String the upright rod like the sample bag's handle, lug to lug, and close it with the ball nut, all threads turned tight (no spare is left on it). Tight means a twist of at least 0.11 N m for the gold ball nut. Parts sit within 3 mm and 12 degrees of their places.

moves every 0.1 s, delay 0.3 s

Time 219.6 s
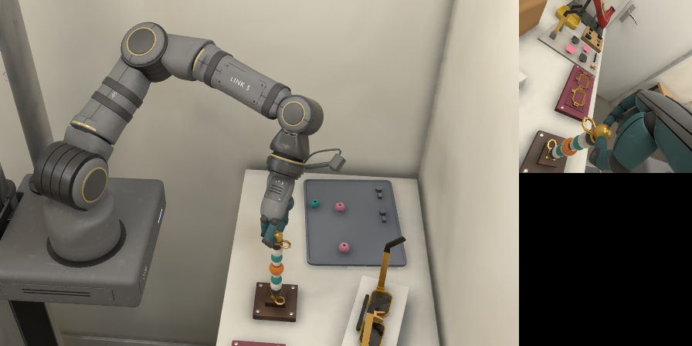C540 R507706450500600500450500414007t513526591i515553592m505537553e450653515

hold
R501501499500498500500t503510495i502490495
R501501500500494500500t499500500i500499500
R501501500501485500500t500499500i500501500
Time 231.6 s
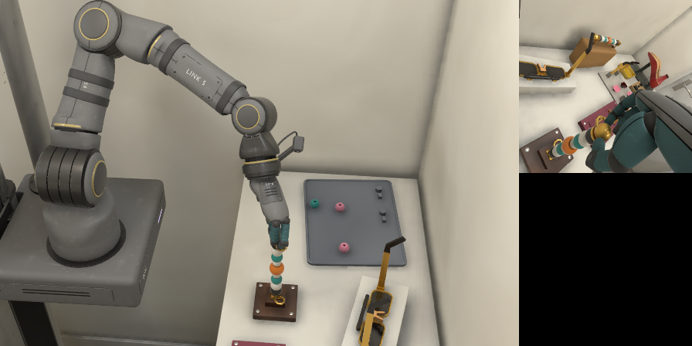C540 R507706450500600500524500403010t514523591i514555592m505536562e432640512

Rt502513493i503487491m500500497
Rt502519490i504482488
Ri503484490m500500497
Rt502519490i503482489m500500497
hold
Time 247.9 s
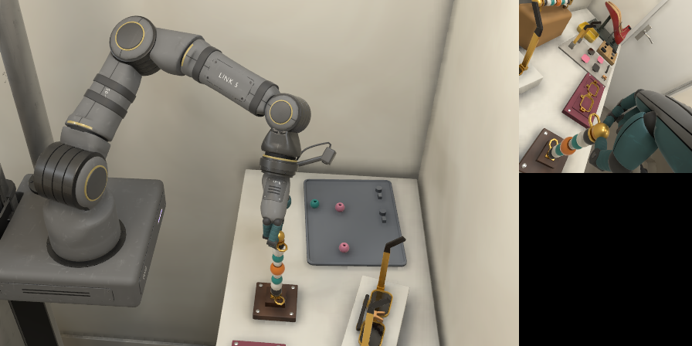C540 R507706450500600500469500405007t512525591i515551592m506538553e446651516

hold
Rt505517492i503485492
Rt502507497i501494497
Rt500499500i501500500
Ri500501500
Rt500498500i500502500
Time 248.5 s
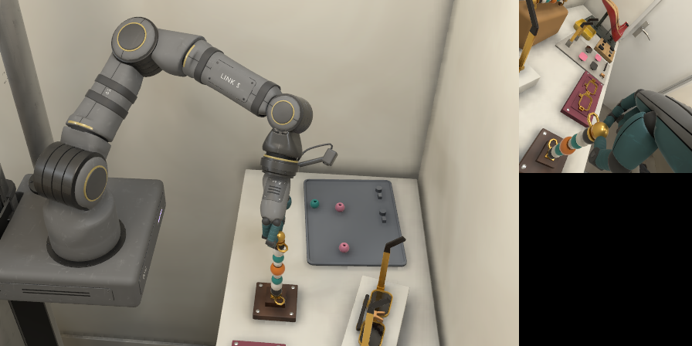C540 R507706450500600500468500405007t514525591i515551592m506538553e446651516

Rt500497500i500503500
R501500499t499494500i499507500m500500501
Rt499490500i498512500m500499504
Rt498490501i498514500m500498506
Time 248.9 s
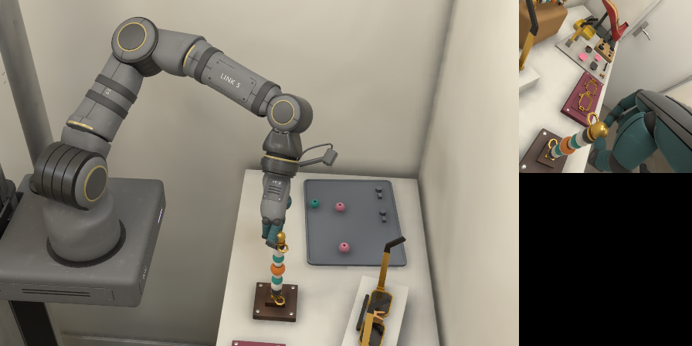C540 R507706450500600500468500405009t513524591i515552591m506538553e446651516

Rt499492500i499510500m500499506
Ri499505500m500500505
Rm500500504
Rt501500500
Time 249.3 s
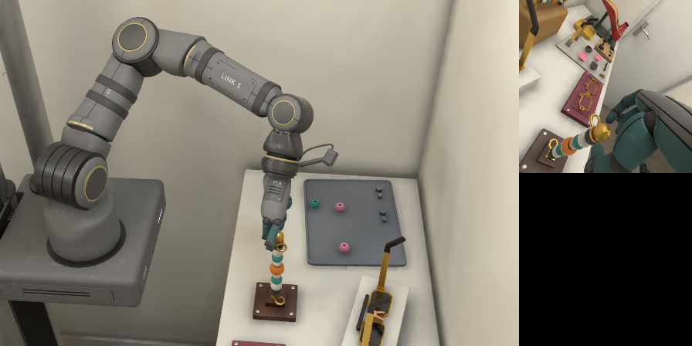C540 R507706450500600500468500405023t512515591i514563592m506537556e447651516

hold
Rt501500500
hold
R500498499
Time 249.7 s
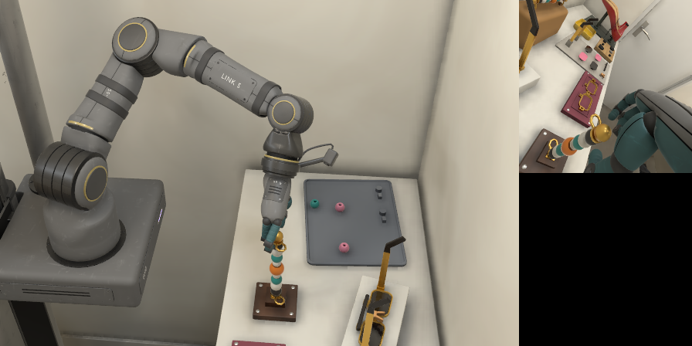C540 R507706450500600500468500405029t513511591i513568592m506536562e447651516

R500492500
R499484500
R495476501499497497500
R489470502499494493500
R483469503498491489500
R479472504497489487500
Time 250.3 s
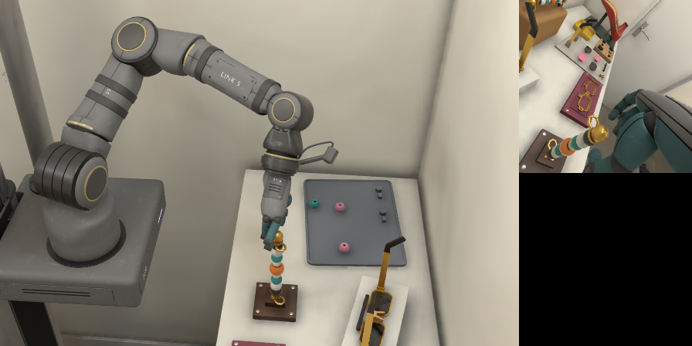C540 R507704450500600500467500405029t513511591i513568592m506536562e446650516

R478476504497488487500
R478479504497488487500
R481482504498490489500
R485486503498492491500
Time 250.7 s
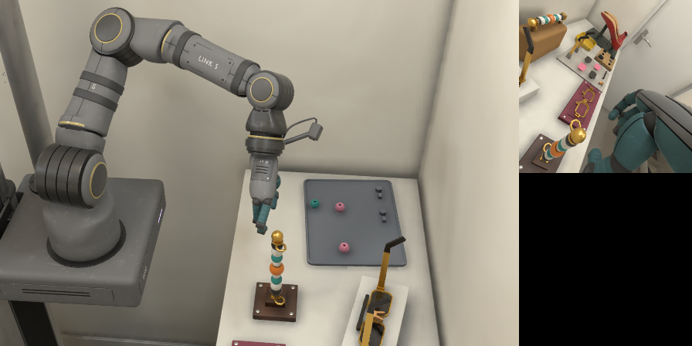C540 R503695451510600498475501403029t513511591i513568592m506536562e435646518

R491491502499495494500
R496495500499497497500
R499498499
hold
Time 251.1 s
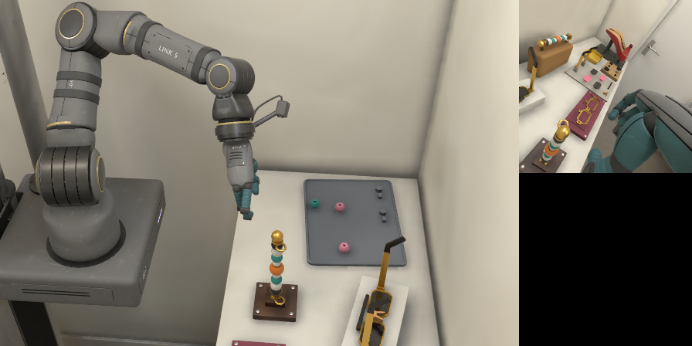C540 R497688452524597498488501401029t513511591i513568592m506536562e418646521

hold
hold
hold
hold
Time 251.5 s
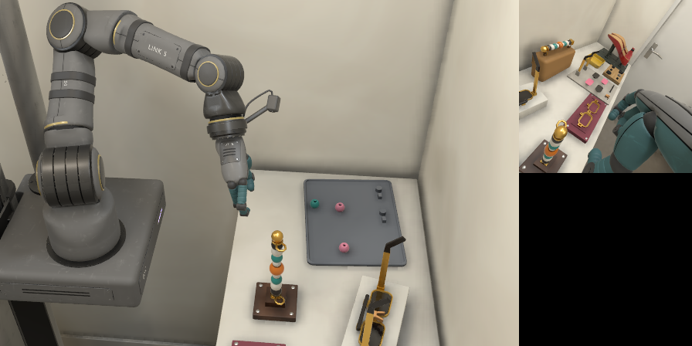C540 R496687453526597497490500401029t513511591i513568592m506536562e417646521

hold
hold
hold
hold
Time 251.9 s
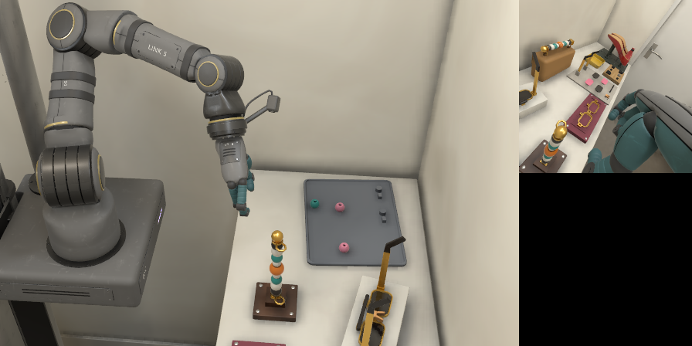C540 R496687453526597497490500401029t513511591i513568592m506536562e417646521

hold
hold
hold
hold
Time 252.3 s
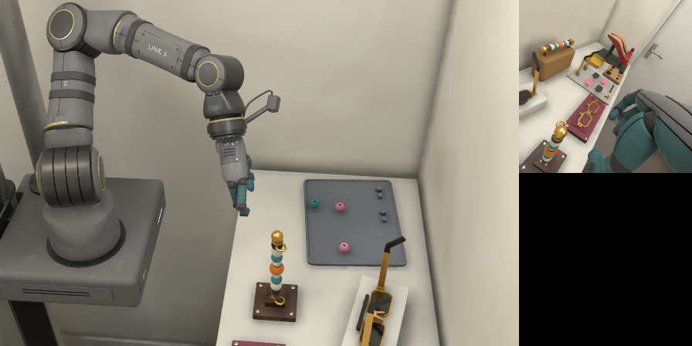C540 R496687453526597497490500401029t513511591i513568592m506536562e417646521

done
